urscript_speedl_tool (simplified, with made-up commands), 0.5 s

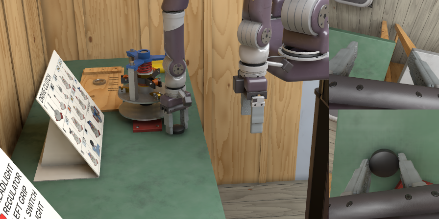R 14 837 1661, 1 100 0, -82 1 -58, 51. L 198 606 1237, 0 100 0, 9 0 -100, 94. Base. Camera 856, -1 42 91, 100 3 0

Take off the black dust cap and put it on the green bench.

right: speedl(in_tool([0.000, -0.001, 0.008, -0.01, 0.00, 0.01]), a=5)
right: rq_move(142)
left: speedl(in_tool([0.000, 0.000, 0.000, 0.00, 0.00, 0.00]), a=5)
left: rq_move(0)
set_base([0.000, 0.000, 0.000])
